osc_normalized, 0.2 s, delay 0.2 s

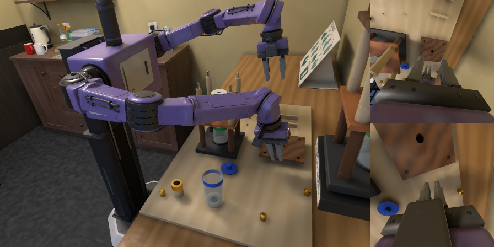R 675 -92 78, 23 11 -97, 97 -10 22, 13. L 632 92 277, 17 -8 -98, 99 3 17, 40. Base. Camera 696 -769 627, -38 76 -53, 92 39 -10

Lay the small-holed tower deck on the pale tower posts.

[0.000, 0.000, 0.000, 0.000, 0.000, 0.000, 0.72, 0.081, 0.022, -0.323, -0.017, -0.030, 0.002, 0.15, 0.000, 0.000, 0.000]
